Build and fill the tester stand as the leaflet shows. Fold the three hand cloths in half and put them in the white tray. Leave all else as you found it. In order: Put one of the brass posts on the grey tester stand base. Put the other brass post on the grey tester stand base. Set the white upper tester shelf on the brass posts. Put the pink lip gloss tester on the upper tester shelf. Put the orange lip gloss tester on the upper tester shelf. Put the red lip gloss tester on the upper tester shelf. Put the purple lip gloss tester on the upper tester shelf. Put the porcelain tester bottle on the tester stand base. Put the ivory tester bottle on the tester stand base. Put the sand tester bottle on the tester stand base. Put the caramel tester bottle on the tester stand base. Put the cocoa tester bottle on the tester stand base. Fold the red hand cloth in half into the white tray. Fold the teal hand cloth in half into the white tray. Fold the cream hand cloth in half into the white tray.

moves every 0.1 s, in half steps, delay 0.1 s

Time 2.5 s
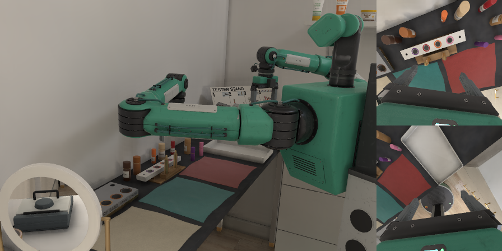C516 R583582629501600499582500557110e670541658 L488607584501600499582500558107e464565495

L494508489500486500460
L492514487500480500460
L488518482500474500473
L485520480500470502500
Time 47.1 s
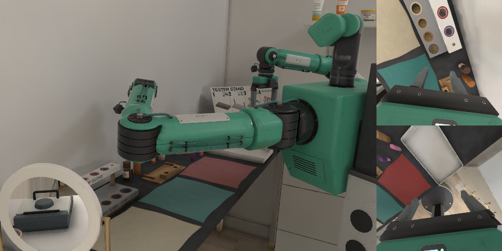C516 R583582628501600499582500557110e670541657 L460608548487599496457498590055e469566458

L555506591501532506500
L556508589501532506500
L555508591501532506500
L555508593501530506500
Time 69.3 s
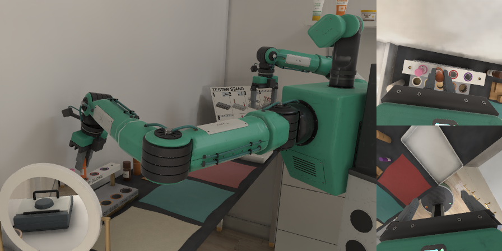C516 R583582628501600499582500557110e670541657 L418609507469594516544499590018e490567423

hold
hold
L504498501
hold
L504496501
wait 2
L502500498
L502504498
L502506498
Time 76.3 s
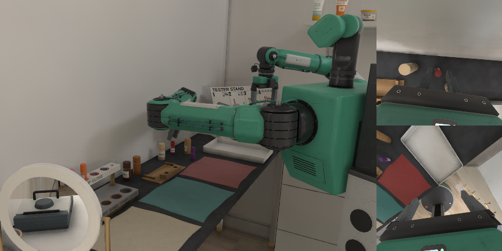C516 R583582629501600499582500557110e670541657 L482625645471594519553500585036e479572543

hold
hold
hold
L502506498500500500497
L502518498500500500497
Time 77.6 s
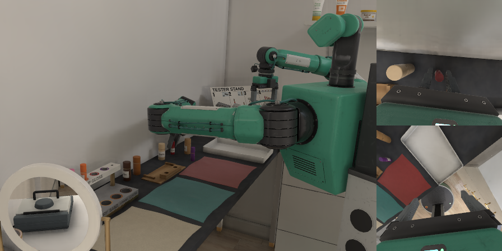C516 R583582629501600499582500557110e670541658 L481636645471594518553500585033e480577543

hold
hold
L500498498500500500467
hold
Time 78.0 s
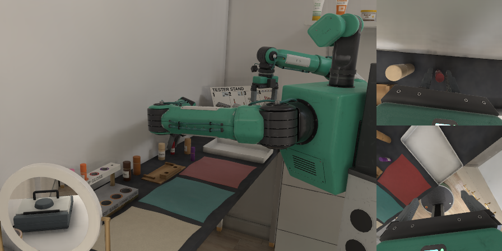C516 R583582629501600499582500557110e670541658 L481636645471594519553500585021e480577543

hold
hold
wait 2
L502484498
L502468498
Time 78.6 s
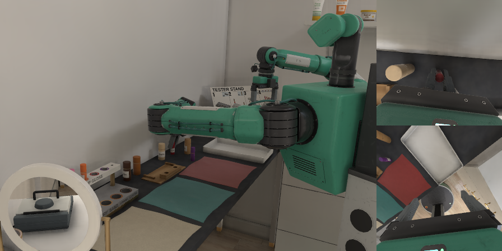C516 R583582629501600499582500557110e670541658 L481635645471594518553500585018e480577543

L500446500
L500430498
L500422498e501464506
L497422493e498458500
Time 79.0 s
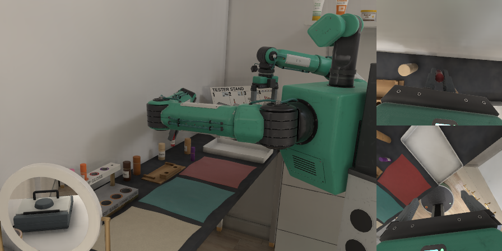C516 R583582629501600499582500557110e670541658 L481622645471594519553500584018e479571543

L488434470500498500500
L476452442
L464468418500496500500
L458482403498496500500
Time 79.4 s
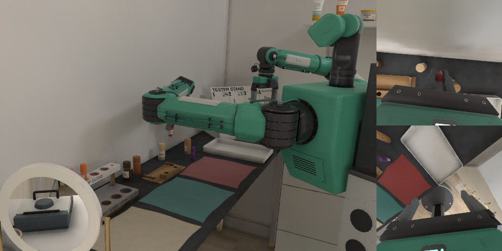C516 R583582629501600499582500557110e670541658 L475611631471594518552499586018e473565533

L457488397498496500500
L455488396500496500500e469496407
L455488396500496500500e474494401
L457488397498496500500e480494402
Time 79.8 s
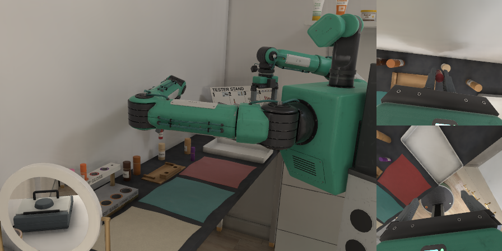C516 R583582628501600499582500557110e670542658 L467609612470594518550499587018e466565511

L457488397498496500500
L456488399498496500500
L457488397500496502500
L456488399500496502500
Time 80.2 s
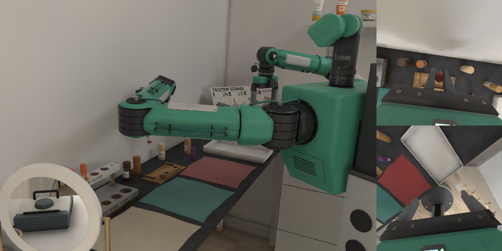C516 R583582628501600499582500557110e670542658 L457607590470594517547500588018e464565489

L456488399498494500500
L456488399
L458488399e518498406
L456490399500498502500e524494406
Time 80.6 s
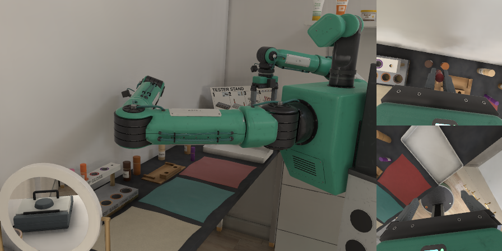C516 R583582628501600499582500557110e670541658 L446605565470594515545500589018e467565467

L456492401
L454496400
L454498400
L456496401
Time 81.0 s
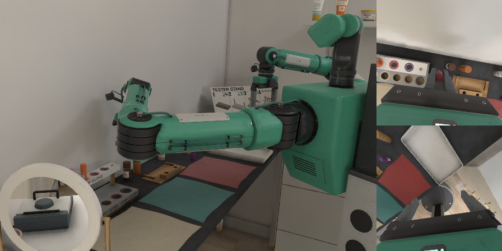C516 R583582628501600499582500557110e670542658 L437605546469594516545500589018e474566448

L457496405498498500500
L460496411
L465498424
L471500437
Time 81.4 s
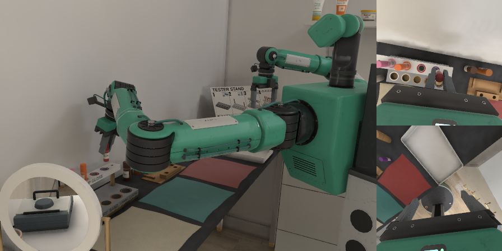C516 R583582628501600499582500557110e670542658 L428605527470594515544500590018e481566434

L477510450
L483518461
L491518476
L496512487
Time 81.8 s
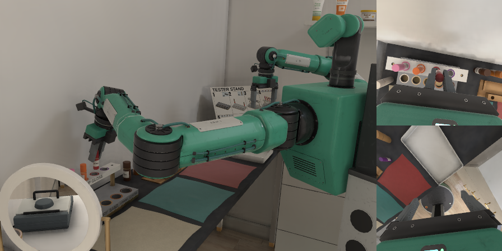C516 R583582628501600499582500557110e670542658 L424609519469594515544500590018e485566429

L499506494
hold
hold
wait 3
L506496501
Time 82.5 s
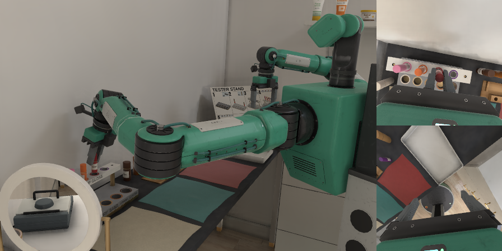C516 R583582628501600499582500557110e670542658 L424609518469594515544500590018e485566429

hold
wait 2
L500500500
L500502500
L500504498
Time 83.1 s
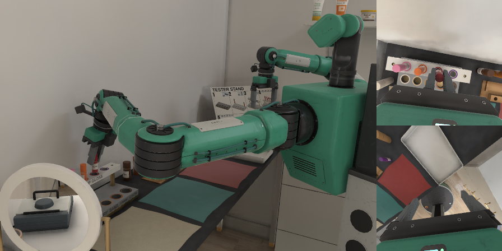C516 R583582628501600499582500557110e670542658 L424610518469594515544500590018e485566429

L502504498
L502506498
L502508500
L502510500
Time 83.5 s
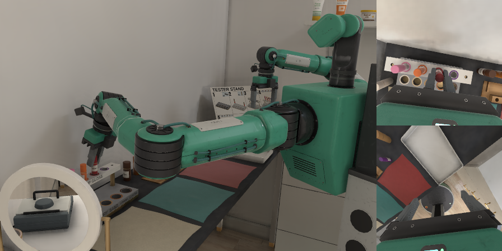C516 R583582628501600499582500557110e670542658 L424612518469594515544500590018e485566429

L504510501
L504510499
L502508498
L502504500
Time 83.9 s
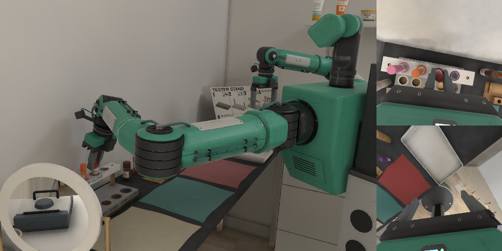C516 R583582628501600499582500557110e670542658 L424614518469594515544500590018e486566429

hold
hold
L502500500500500500518
L502498500
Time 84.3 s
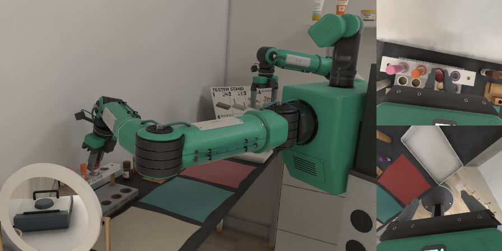C516 R583582628501600499582500557110e670542658 L424615518469594515544500590032e485566429

hold
hold
L504496499
hold
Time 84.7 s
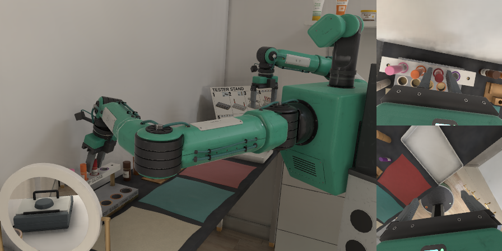C516 R583582628501600499582500557110e670542658 L424615518469594515544500590036e486566429

hold
hold
L504484499
L506470499
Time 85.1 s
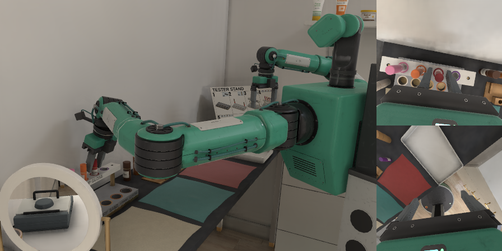C516 R583582628501600499582500557110e670542658 L424614518469594515544500590036e486566429

L508452499
L514444502
L529454522
L544472545
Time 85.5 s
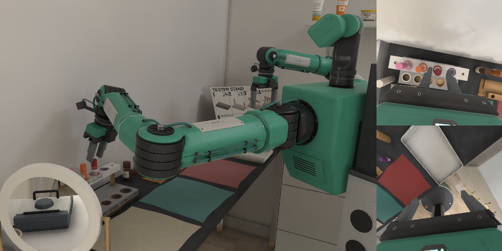C516 R583582628501600500582500557110e670542658 L428603521469594515544500590036e485566429

L557492565
L568502577
L573506579
L573506581502502500500
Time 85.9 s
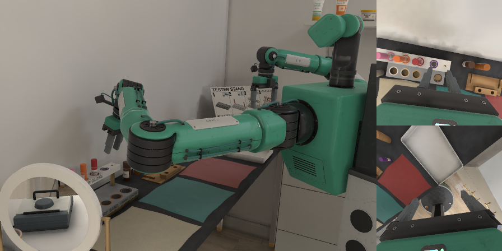C516 R583582628501600499582500557110e670542658 L440604536469594514544501590036e479566438

L571508581e464496564
Re498496500 L569510581e465492572
L569512583500504500500
L568512585
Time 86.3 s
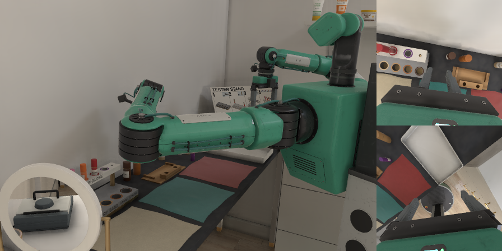C516 R583582628501600499582500557110e670541658 L454606553469594515545501589036e471565453

L568514585500504498500
L567514583502504498500
L567514583502504500500e480498594
L569514583502504500500
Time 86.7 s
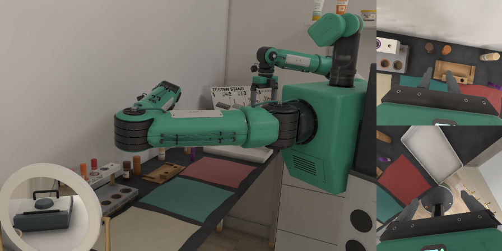C516 R583582628501600500582500557110e670541658 L470610574469594516548500588036e466565473

L569512583500504500500
L569514583500504498500
L569514583502504498500
L567514583502504500500e505504606
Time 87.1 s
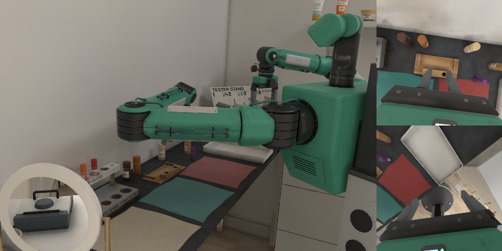C516 R583582629501600499582500557110e670541658 L483613590470594517550500587036e464567495

L567512583500504500500e512500609
L567512583500504500500e515504601
L563512578502504500500e524508601
L560514573502504500500e527510593
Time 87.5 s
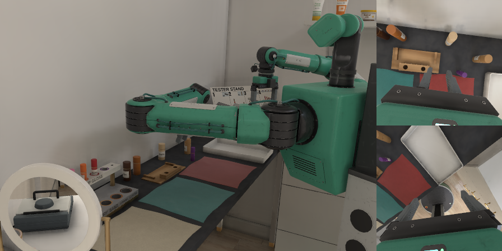C516 R583582629501600499582500557110e670541658 L496616608470594518552500585036e468567517

L549518566e527514579
L536524558e523514562
L522528544500502498500
L511530532
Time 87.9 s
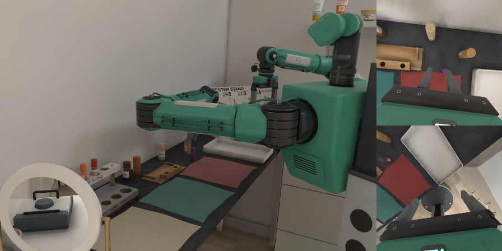C516 R584582629501600499582500557110e670541658 L504622621471594518553500585036e473570531

L507522523
L506514515
L503506507
hold
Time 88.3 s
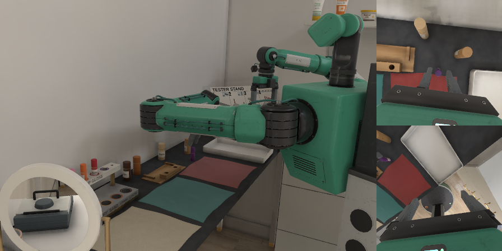C516 R583582629501600499582500557110e670541658 L505625625471594518553500585036e474572535

hold
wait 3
L499498496
hold
hold
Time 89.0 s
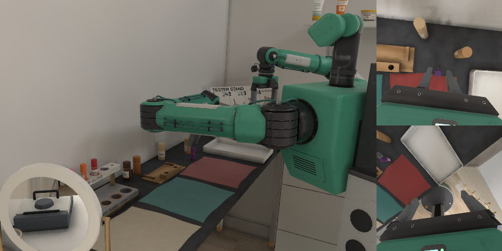C516 R583582629501600499582500557110e670541658 L505625625471594518554500584036e474572534

hold
L502508498502500500497
L502518498
L500528500
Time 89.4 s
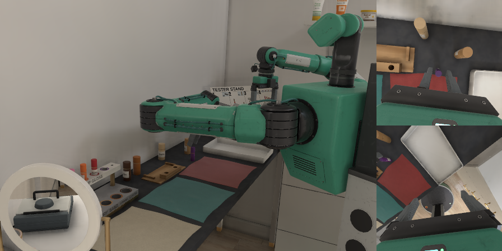C516 R583582629501600499582500557110e670541658 L505627625471594519554499584033e474573534

L500532500
L502532498
L500528498
L500520498
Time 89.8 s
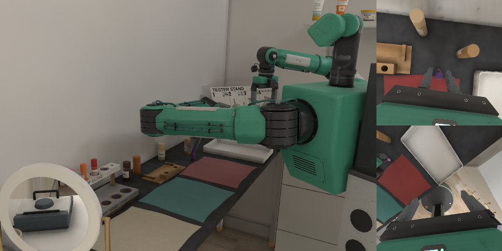C516 R583582629501600499582500557110e670541658 L505634625471594519554499584033e475577534

L502514498
L502506498
hold
hold
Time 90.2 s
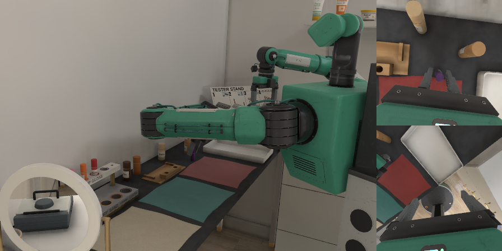C516 R583582629501600499582500557110e670541658 L505637625471594519554499584033e475578534

L500498498500498500467
hold
hold
hold
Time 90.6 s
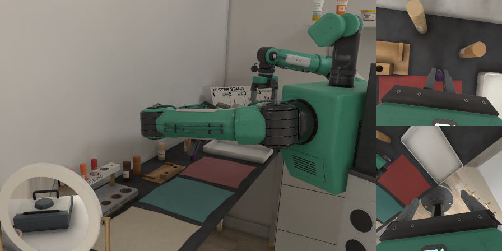C516 R583582629501600499582500557110e670541658 L505637625471594519553500585018e475578534

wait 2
L500484500e501484506
L500468500e499480504
L502448498e501476506
L499434494
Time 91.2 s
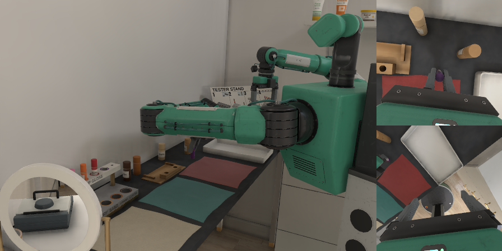C516 R583582629501600499582500557110e670541658 L505631625471594519553499585018e474574534

L490428484
L478438469500500502500
L458454443500498502500
L443470423498496500500e469482421
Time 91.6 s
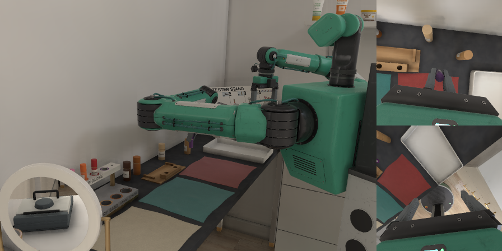C516 R584582629501600499582500557110e670541658 L500618618470594519553500585018e471569527

L434478413498496500500
L434478412500496500500
L436478412500496500500
L436478412498496502500
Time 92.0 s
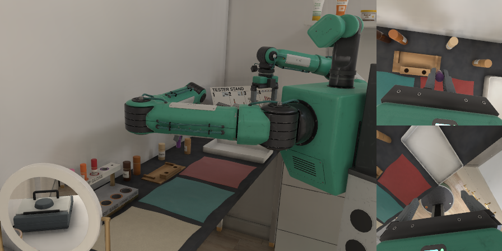C516 R583582628501600499582500557110e670541657 L486613600470594518550499587018e465567505

L436480412498496502500e492492402
L436480412498496500500e498490401
L436478412500496500500e504492402
L436478414500496502500e509496400
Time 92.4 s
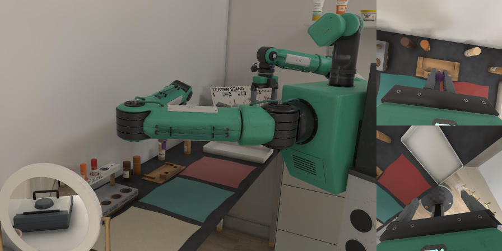C516 R583582628501600499582500557110e670541658 L470609578470594517547500588018e464565482

L434476413500496502500
L436478414498496500500
L436482414498496500500
L432488415
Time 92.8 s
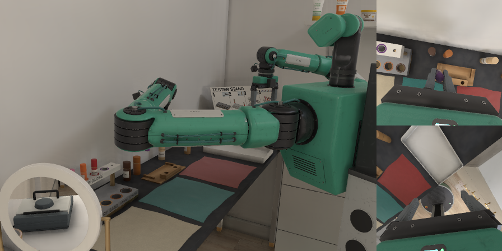C516 R583582628501600499582500557110e670541658 L458605562470594516545500589018e468565461

L429492417
L429496419
L430496423
L435496430
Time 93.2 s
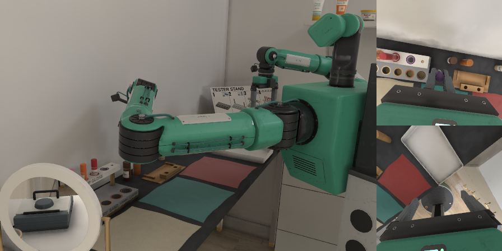C516 R583582628501600499582500557110e670541658 L442605544470594516545500589018e475566445

L446498440
L455502447
L466508457
L477516466
